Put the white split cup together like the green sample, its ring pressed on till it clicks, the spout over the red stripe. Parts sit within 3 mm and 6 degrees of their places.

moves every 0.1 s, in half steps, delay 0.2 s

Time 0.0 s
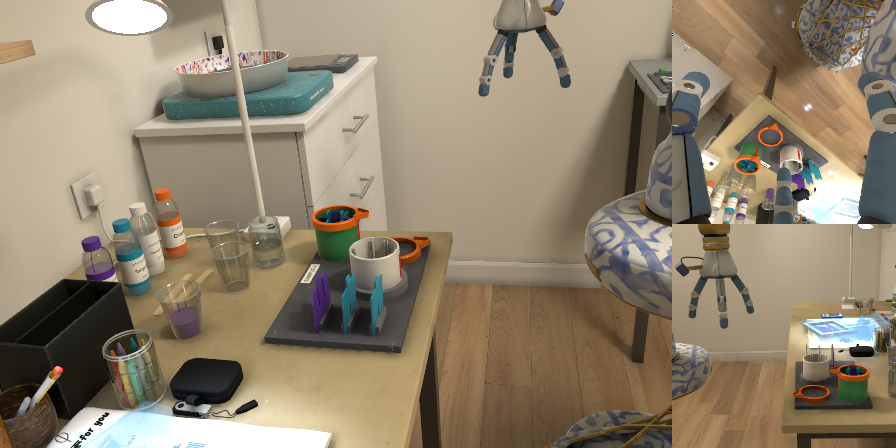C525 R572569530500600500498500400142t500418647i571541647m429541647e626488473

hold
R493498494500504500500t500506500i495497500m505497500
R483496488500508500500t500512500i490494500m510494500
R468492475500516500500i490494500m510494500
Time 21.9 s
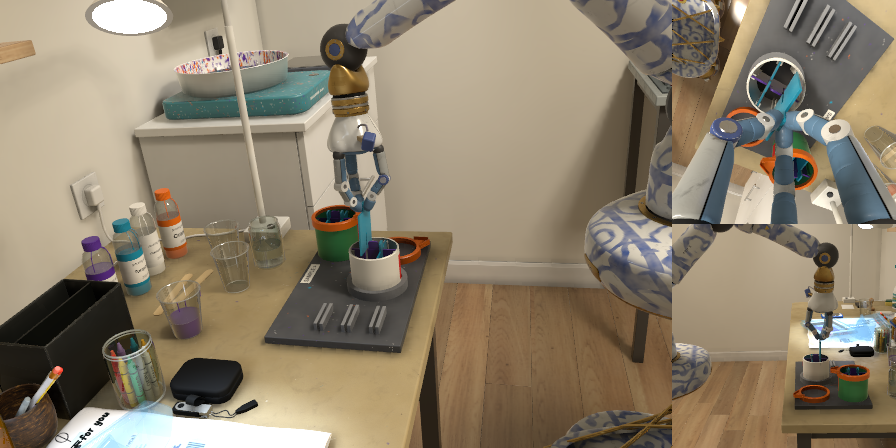C525 R494603485501599487404505527000t500491646i506504645m494504645e565512469

R498534490510500498500
R498538496t500518489i486486487m512487489
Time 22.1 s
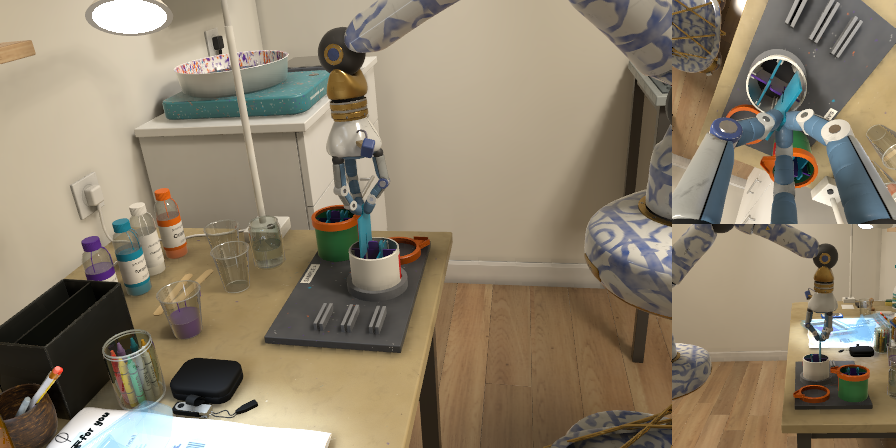C525 R494605483503600494404505527000t500491646i506504645m494504645e564513466

R501538497
R502530499
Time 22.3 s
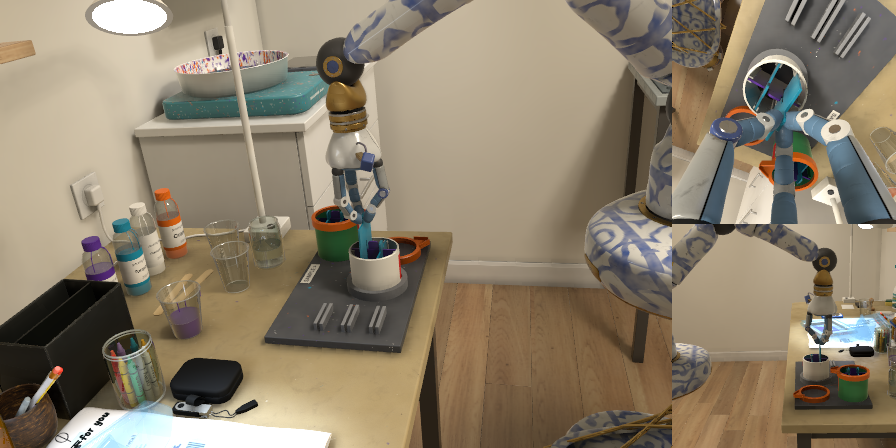C525 R494609483504600497404505527000t500491646i506504645m494504645e562514465

R500520500i487486488m512487490
R500510500
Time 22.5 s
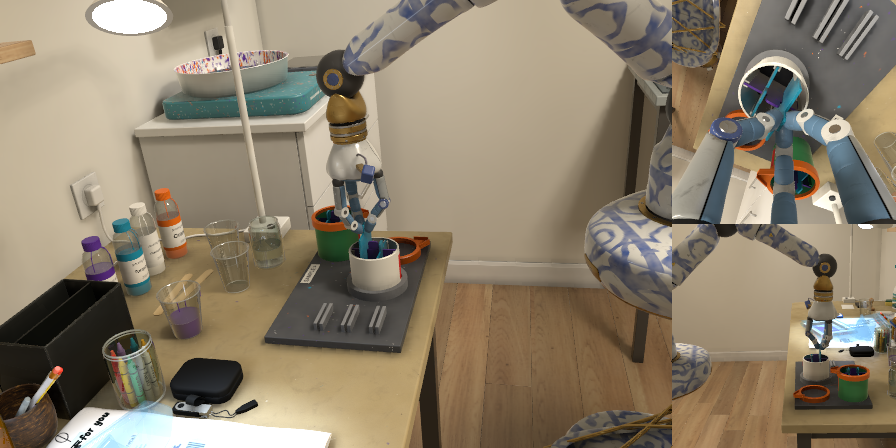C525 R494614483504600497404505527000t500490646i506504645m494504645e561516465

hold
hold
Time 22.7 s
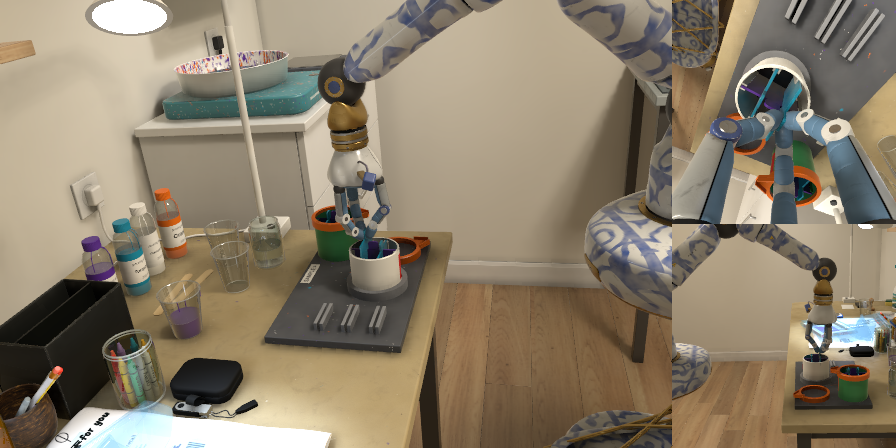C525 R494615483504600497404505527000t500490646i506503645m494503645e560516465

R500502500t500514492i489490492m509491493
R500500500t500505498i497496498m503496498
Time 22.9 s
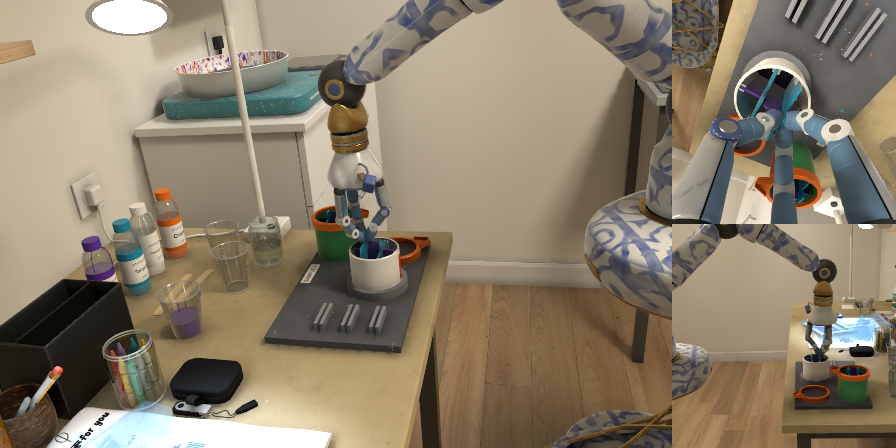C525 R494615483504600497404505527000t500490646i506503645m494503645e560516465

R500488500t500499500i501500500m499500500
R501476502t500499500i501500500m499501500
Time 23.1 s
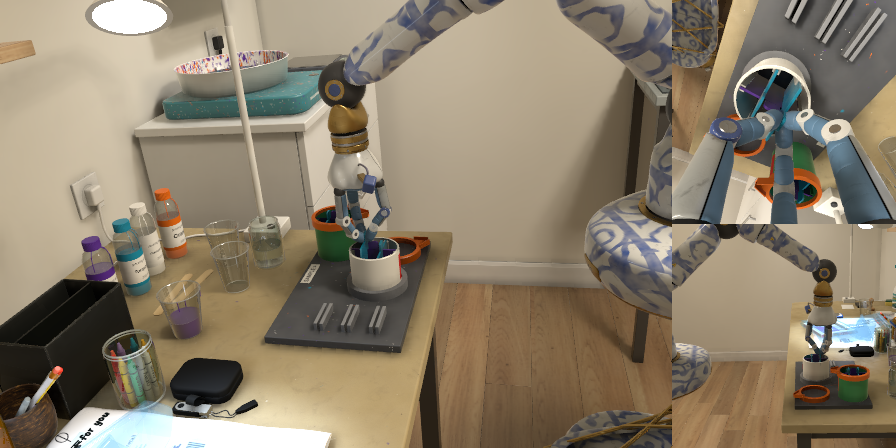C525 R494616483504600497404505527000t500490646i506504646m494504645e560516465

R503472507500502500500t500499499i501501499m498501499
R508474516500504500500t500499499i502501499
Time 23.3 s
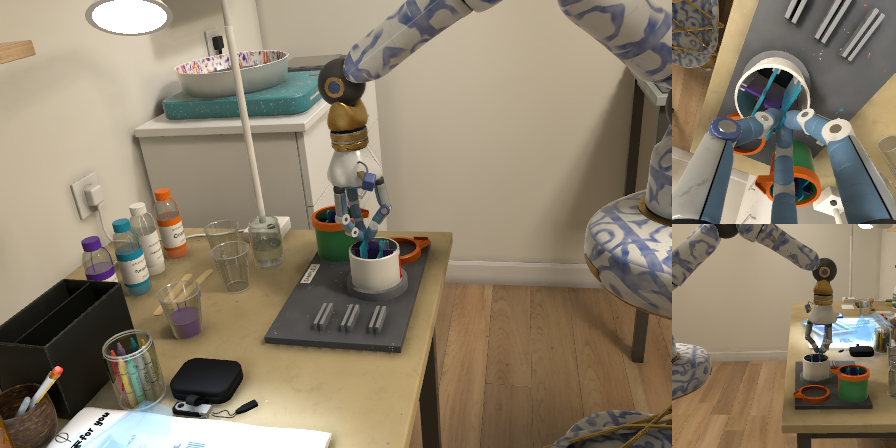C525 R494614483504600497404504527002t500488647i507504646m493504645e561516465

R519484535501508502500t500495499i506503500m495503500e512486503
R530494554503512501500t500488499i513507500m489506501e515484508
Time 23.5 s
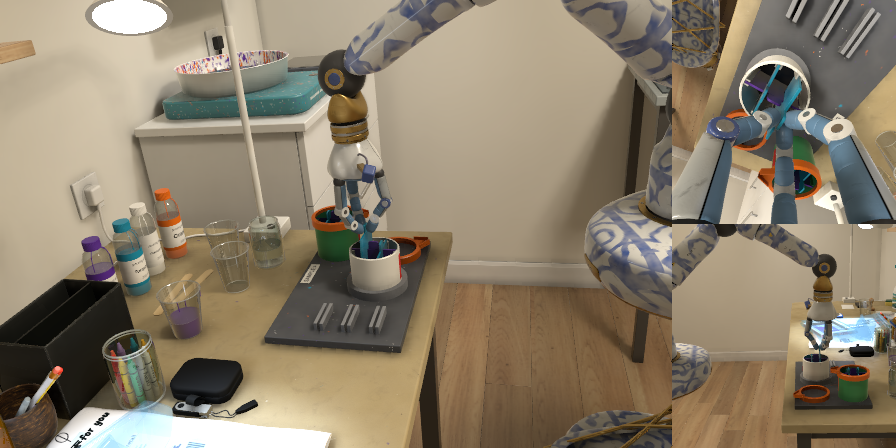C525 R494611484504600497404504528004t500487647i507505646m492505645e562515465

R537502564503514501500t500484500i520510500m485509502
R540506572504516503500t500482500i521511500m482510501
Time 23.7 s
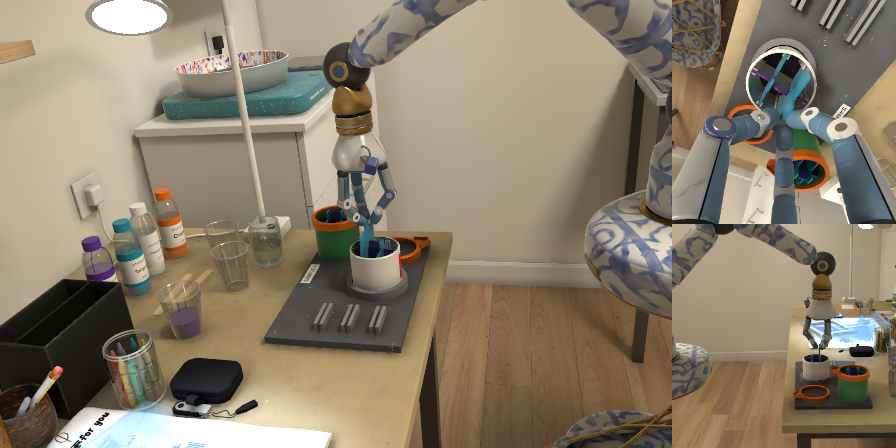C525 R497610490503600497406503533014t500483646i512508645m488507645e564512466

R539510572504516503500t500483501i518510501m482510501
R536514567503516501500t500482500i515509501m482510500
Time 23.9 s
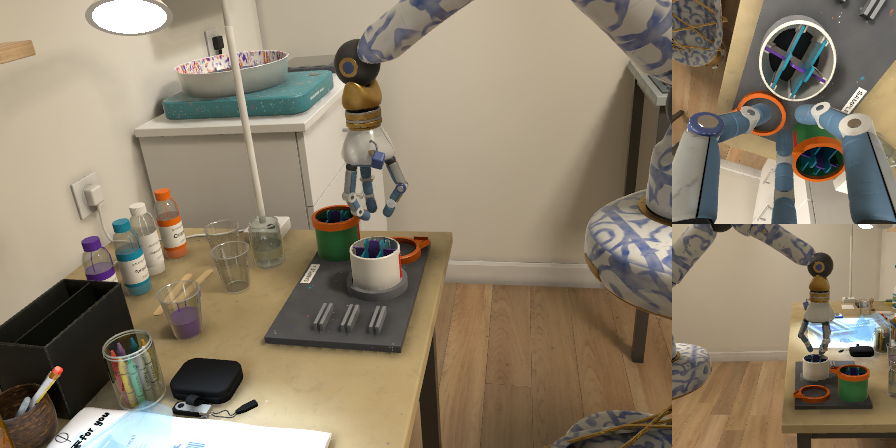C525 R502611498501600498408502539038t500472646i525514645m479513646e566510469

R528514551503512501500t500482500i514509501m482510500
R517508532503506501500t500482500i515509500m483510500
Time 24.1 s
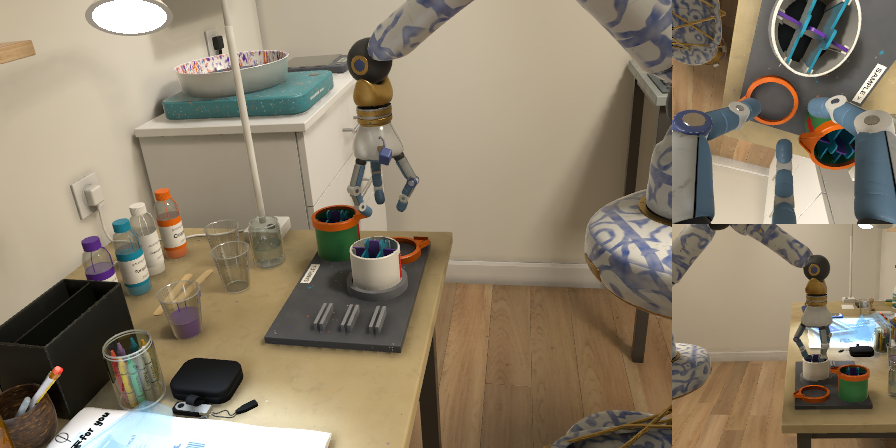C525 R506612505501600499410501544060t500461647i534519646m468519646e567510472

R509502515t500482500i516509500m483510500
Ri512507500m488507500
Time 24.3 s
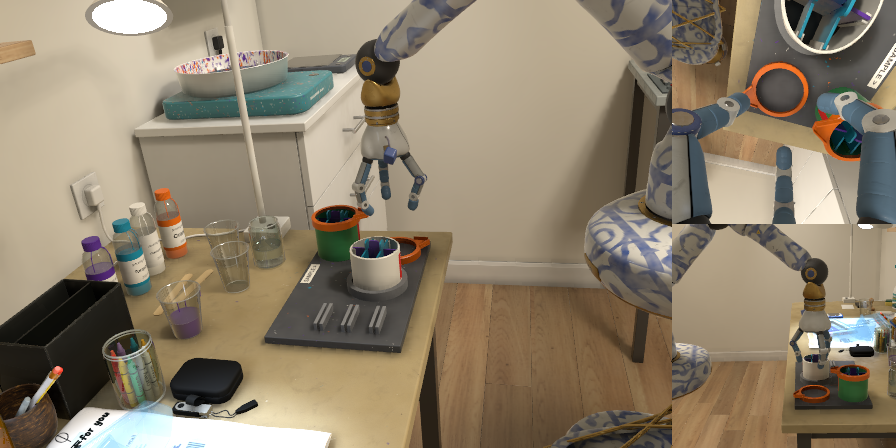C525 R508613509500600499411500547082t500450646i542525647m458524647e567509473

R500500500
hold
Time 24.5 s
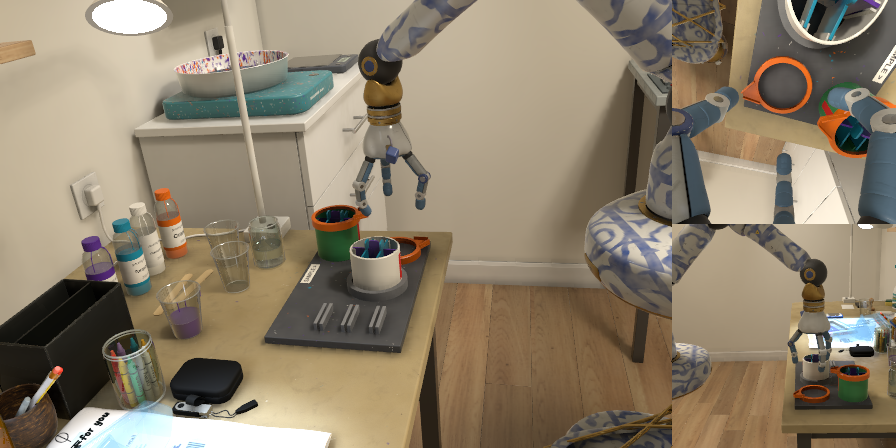C525 R508613510500600500412500547099t500442647i549529647m451529647e567509474

hold
hold
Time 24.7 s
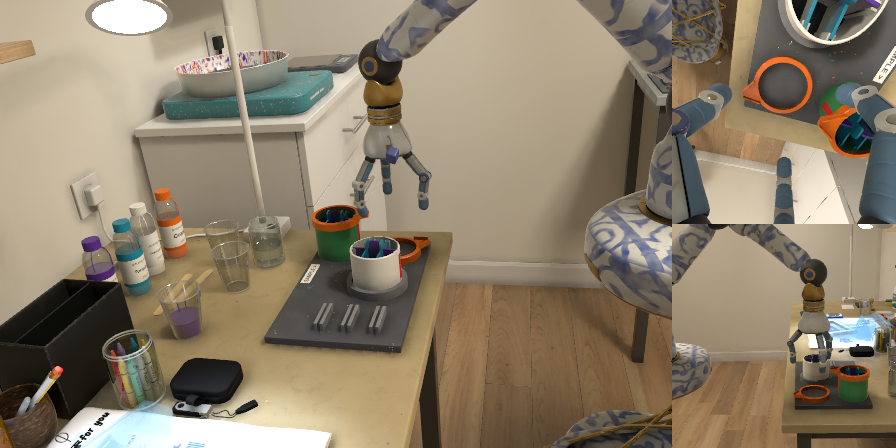C525 R508613510500600500412500547108t500438646i554531647m446531647e567509473

R502514499500502500500
R504532498
R502556499
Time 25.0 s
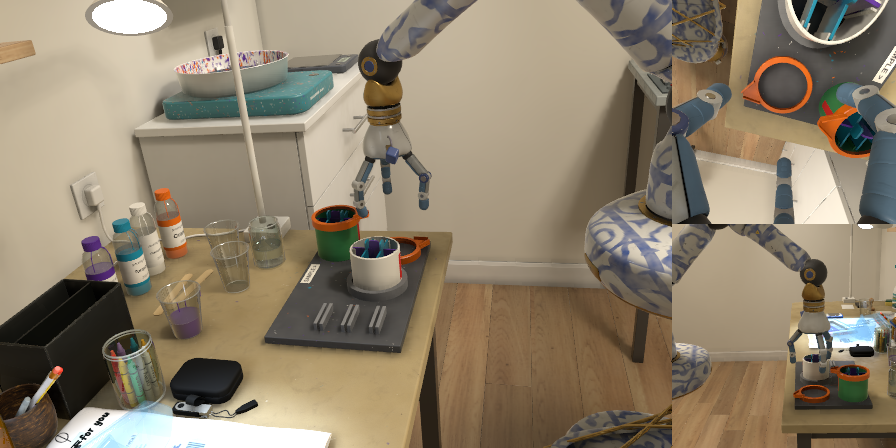C525 R508614510500600500412500547108t500438646i554531647m446531647e567510473

R502572499
R502574499
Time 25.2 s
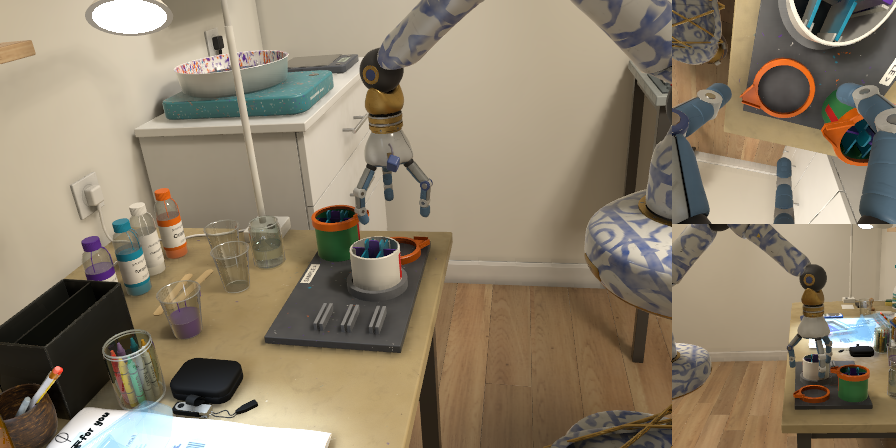C525 R508618510500600500412500547108t500438646i554531647m446531647e566511474

R500566500t500505500i498499500m502498500
R500548500t500507500i496498500m504497500
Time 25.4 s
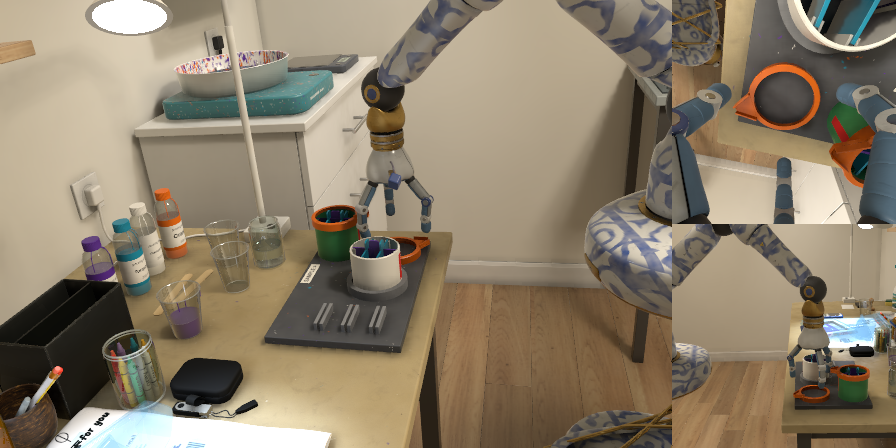C525 R509629510500600500412501547108t500438646i554531647m446531647e561516475

R503532501
R503518501t500503500i496498500m505498500
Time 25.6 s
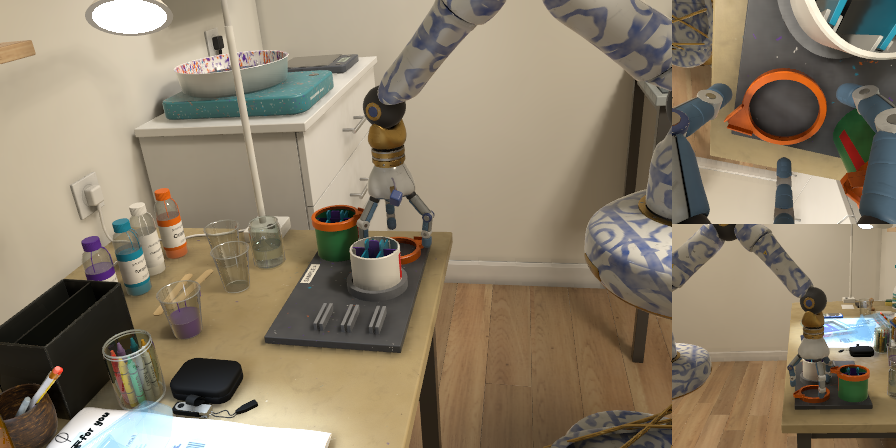C525 R508635510500600500412501547104t500441646i553531647m448530647e559519476

R500510500i496497500m505498500
Ri496497500m505498500
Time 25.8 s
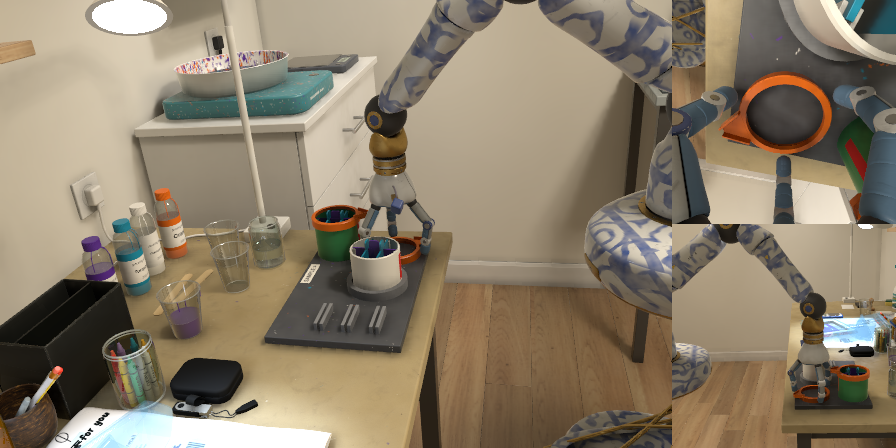C525 R509637510500600500412500547099t500444646i551530647m450529647e558519477

Rt500501500i496497500m504497500
Rt500503500i496498500m504497500
